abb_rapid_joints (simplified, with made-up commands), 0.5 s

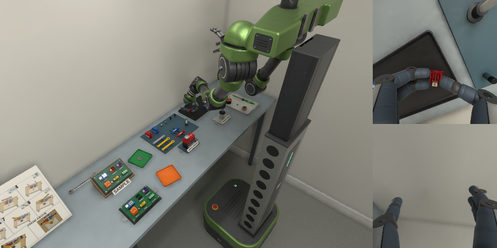R joints 10 15 135 0 -112 0, 615 -315 463, 96 -17 -21, 20 -4 98, 126, tips 0 -75 146, 12 74 147, -12 74 147. L joints -34 29 53 -39 -85 -83, 571 -30 33, -1 -2 -100, 52 86 -2, 14, tips 0 15 126, 12 -16 129, -12 -16 129. Torso joints 752. Base. Camera -357 946 1077, 53 -54 -65, -72 -70 -1
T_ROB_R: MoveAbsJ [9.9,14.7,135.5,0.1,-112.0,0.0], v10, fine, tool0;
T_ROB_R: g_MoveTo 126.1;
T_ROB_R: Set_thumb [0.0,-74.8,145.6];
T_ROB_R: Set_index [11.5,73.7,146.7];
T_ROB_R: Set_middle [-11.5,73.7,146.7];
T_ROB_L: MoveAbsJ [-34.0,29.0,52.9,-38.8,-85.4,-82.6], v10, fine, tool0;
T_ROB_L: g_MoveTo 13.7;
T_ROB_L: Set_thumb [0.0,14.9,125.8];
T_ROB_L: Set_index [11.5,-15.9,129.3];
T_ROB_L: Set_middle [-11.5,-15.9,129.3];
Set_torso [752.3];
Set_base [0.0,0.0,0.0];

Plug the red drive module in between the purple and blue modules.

T_ROB_R: Set_index [11.5,73.6,146.8];
T_ROB_R: Set_middle [-11.5,73.6,146.8];
T_ROB_L: MoveAbsJ [-25.3,13.8,89.3,-39.9,-108.4,-85.7], v300, fine, tool0;
T_ROB_L: g_MoveTo 0.0;
T_ROB_L: Set_thumb [0.0,-6.2,109.6];
T_ROB_L: Set_index [11.5,2.8,118.5];
T_ROB_L: Set_middle [-11.5,2.8,118.5];
Set_base [0.0,-0.1,0.0];
